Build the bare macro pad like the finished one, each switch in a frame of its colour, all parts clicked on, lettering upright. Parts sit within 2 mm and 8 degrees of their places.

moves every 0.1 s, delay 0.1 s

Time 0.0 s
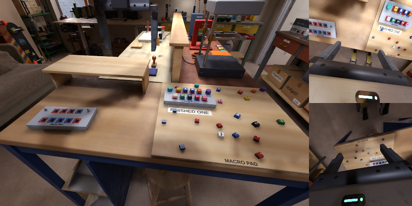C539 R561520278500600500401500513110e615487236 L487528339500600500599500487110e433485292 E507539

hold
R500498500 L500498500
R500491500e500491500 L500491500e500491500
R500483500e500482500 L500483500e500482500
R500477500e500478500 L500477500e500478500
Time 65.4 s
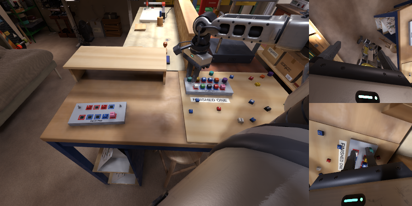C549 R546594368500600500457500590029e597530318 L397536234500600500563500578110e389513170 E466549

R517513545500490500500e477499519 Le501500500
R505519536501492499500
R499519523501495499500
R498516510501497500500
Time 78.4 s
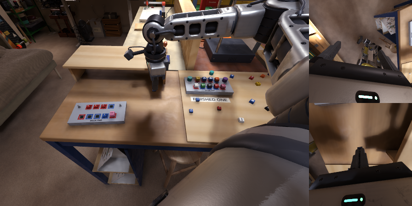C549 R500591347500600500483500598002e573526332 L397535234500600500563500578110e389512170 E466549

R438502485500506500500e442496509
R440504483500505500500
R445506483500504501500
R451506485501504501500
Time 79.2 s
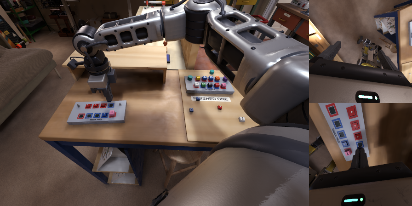C549 R460595336501600500495500600002e531526335 L397534234500600500563500578110e389511170 E466549

R500500501
hold
R500501500500499500500
R501507500500497500500
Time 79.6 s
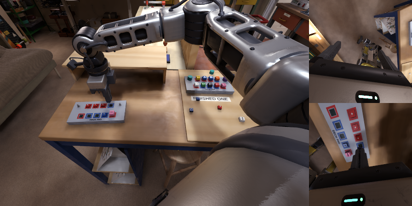C549 R459595336500600500496500600002e530527335 L397534234500600500563500578110e389511170 E466549

R501513501500495500500
R501513501500496500500
R500510500
R500508500
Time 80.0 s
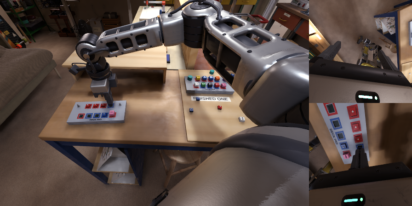C549 R459599336500600500490500600002e530529335 L397534234500600500563500578110e389511170 E466549

R500507500
R500509500
R500511500
R500514500
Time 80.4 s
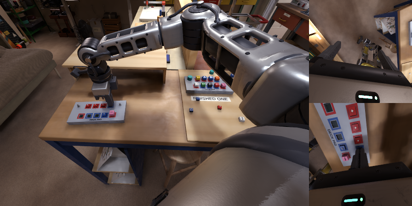C549 R459602337499600500490500600002e530531335 L397534234500600500563500578110e389511170 E466549

R501517500
R501517500
hold
R500510500
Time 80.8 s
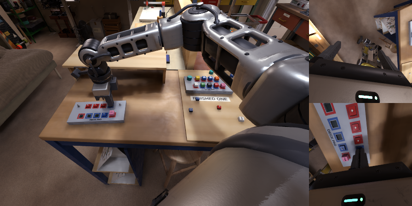C548 R459602337499600500490500600002e529531336 L397534234500600500563500578110e389512171 E466549

R500504500
R500501500
R500499500
hold
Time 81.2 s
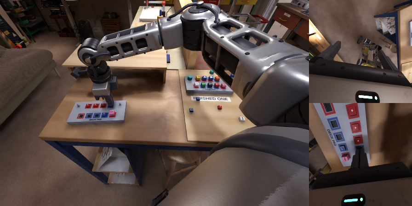C549 R459602336500600500490500600002e530531335 L397534234500600500563500578110e389511170 E466549

hold
R500499500500500500511
hold
hold
hold
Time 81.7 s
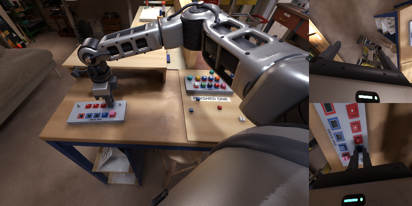C549 R459602336500600500490500600013e530531335 L397534234500600500563500578110e389511170 E466549

R500494500
R500484500
R508480501500501500516
R522484503500502500500
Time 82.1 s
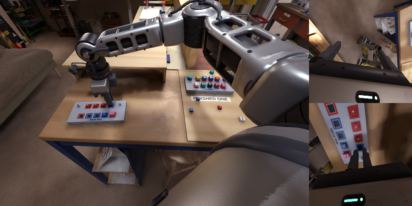C549 R460597336500600500490500600013e530529335 L397534234500600500563500578110e389511170 E466549

R537491505500503500500
R550494507500504500500
R557496507500504500500
R559498506500505500500
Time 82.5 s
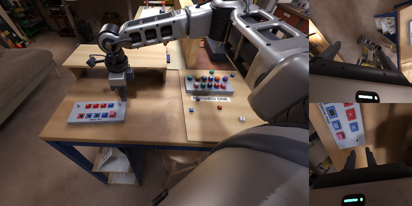C549 R477593339500600500495500600029e546526337 L397534234500600500563500578110e389511170 E466549

R559499504499505499500e556498491
R560500504499505499500e555499486
R559500503500505499500e555502481
R559500501500504500500e555504475
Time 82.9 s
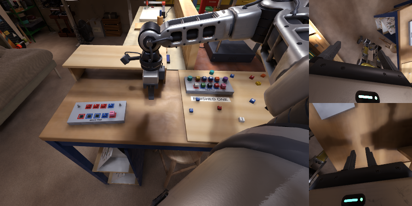C549 R503593341500600500503500600029e571526333 L397534234500600500563500578110e389512170 E466549

R559500499500504500500e553505470
R560500498500505499500
R560501497500505499500
R559502495500505499500
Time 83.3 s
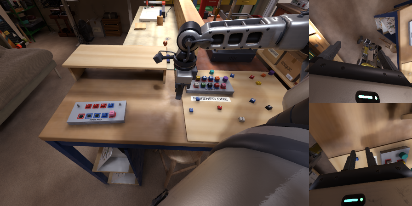C549 R529593340500600500510500600029e595528320 L397534234500600500563500578110e389511170 E466549

R559503494499505499500
R559505493499505500500
R556508493500504500500
R550511493500504499500e520509456
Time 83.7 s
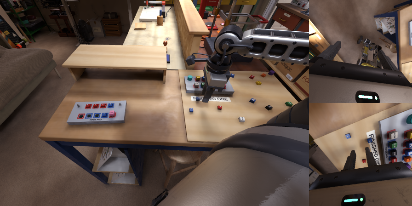C549 R555595337499600500517501599029e612532298 L397534234500600500563500578110e389511170 E466549

R540512494500504499500e513508465
R527513496
R514511498500501500500
R505506499
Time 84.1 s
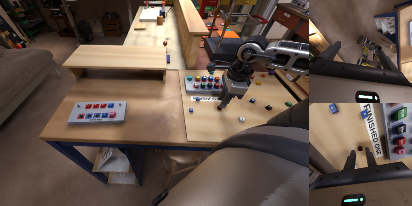C549 R570600334500600500521500598029e618535283 L397534234500600500563500578110e389511170 E466549

hold
hold
R499504500500501499481
R499508499
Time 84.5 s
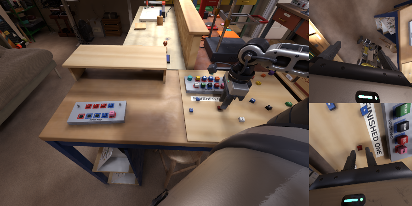C549 R570601334500600500521500598029e619535282 L397534234500600500563500578110e389511170 E466549

R500508499500501500500
R500507499
R500504500
R500501500500500500490
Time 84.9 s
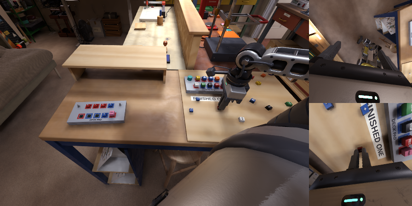C549 R570604334500600500522500597010e618535283 L397534234500600500563500578110e389511170 E466549

R500500500
R500498500
R500491500
R498483500
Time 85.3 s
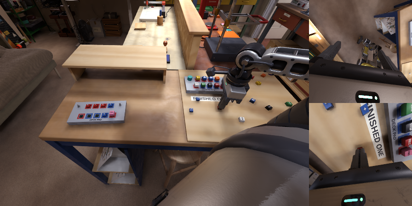C549 R570604334500600499522500597002e618535283 L397534234500600500563500578110e389511170 E466549

R489478502501499500500
R476477504500498500500
R460481506500498500500
R447485508500497500500
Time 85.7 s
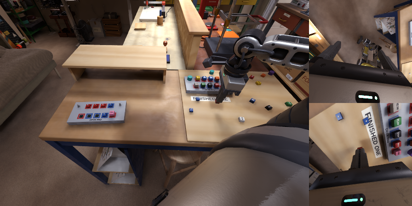C549 R563594335500600500521500598002e617534286 L397534234500600500563500578110e389511170 E466549

R441489508500497500500
R440493507500497500500
R440497505500497501500
R439498504500497501500
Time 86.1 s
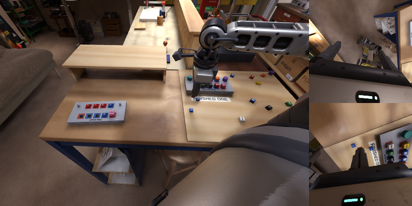C549 R538590338501600500516500599002e606530308 L397534234500600500563500578110e389511170 E466549

R439499503500497500500e451488541
R439500501500496500500
R440499500500496501500
R439500497500497501500
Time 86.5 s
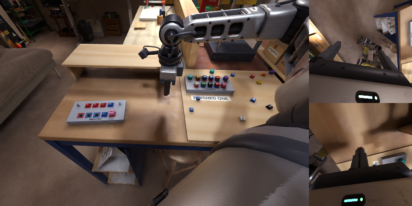C549 R511589340501600500511500599002e584525327 L397533234500600500563500578110e389511170 E466549

R439501495500497500500
R439501493500497500500
R440500491500497501500
R441500489501496501500
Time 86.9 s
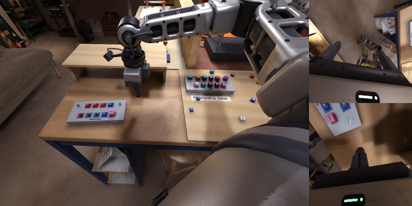C549 R485589337501600499507500600002e559524336 L397533234500600500563500578110e389511170 E466549

R441501487501496501500e441498498
R441501486500497501500
R441502485500497501500
R443504484500496500500
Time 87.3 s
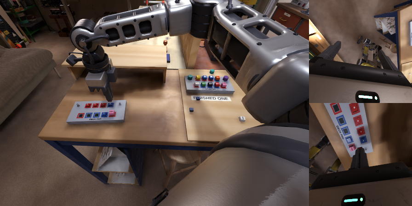C549 R459590332501600500502500600002e533523335 L397533234500600500563500578110e389511170 E466549

R447506485
R454508486501497501500
R466510490
R478509494
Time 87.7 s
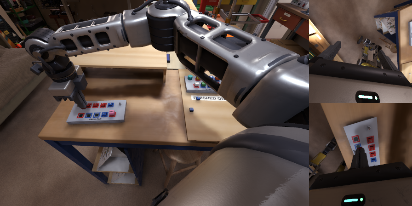C549 R437592325501600500497500600002e510527327 L397533234500600500563500578110e389511170 E466549

R490506498500499500500
hold
hold
hold
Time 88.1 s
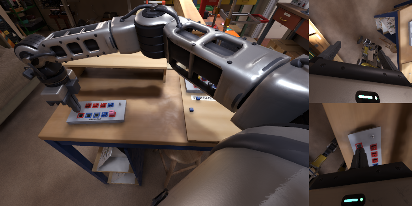C549 R433595324501600500496500600002e504529324 L397533234500600500563500578110e389511170 E466549

R500500500
hold
R500500499500500501500
R500500497
R500503497
R500509498
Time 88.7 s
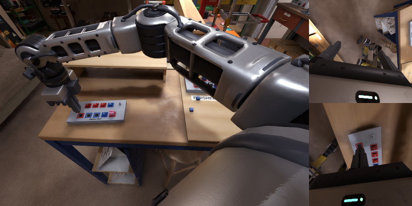C549 R433595324500600500496500600002e505529324 L397533234500600500563500578110e389511170 E466549

R500512499
R500510500
R500508500
R500508500
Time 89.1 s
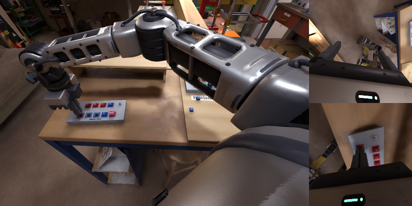C549 R433599323500600500496500600002e505531324 L397533234500600500563500578110e389511170 E466549

R500509500
R500510500
R500512500
R500516500
